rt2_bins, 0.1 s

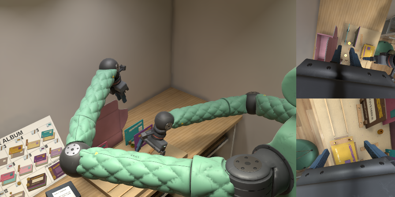R 665 249 930, 11 39 -91, 93 28 23, 110. L 893 256 1138, 14 -31 -94, -95 -31 -4, 25. Camera -368 818 1942, 75 -42 -51, -50 -87 -2

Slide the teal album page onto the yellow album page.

0 129 122 138 132 115 128 0 130 118 113 128 128 128 196
